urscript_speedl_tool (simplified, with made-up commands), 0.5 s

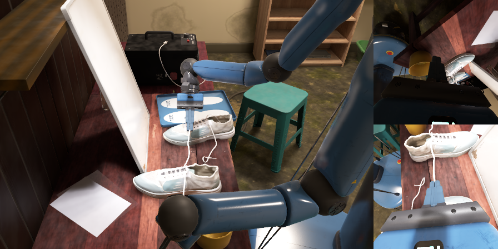R 18 720 946, -1 71 -71, -100 0 1, 1. L -14 692 483, -1 89 46, -73 -32 61, 0. Base. Camera 825, 1 60 80, 100 -1 0

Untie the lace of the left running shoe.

right: speedl(in_tool([0.002, 0.058, 0.086, 0.19, -0.20, -0.46]), a=5)
right: rq_move(254)
left: speedl(in_tool([-0.056, 0.034, -0.083, -0.10, 0.11, 0.00]), a=5)
left: rq_move(254)
set_base([0.000, 0.000, 0.000])
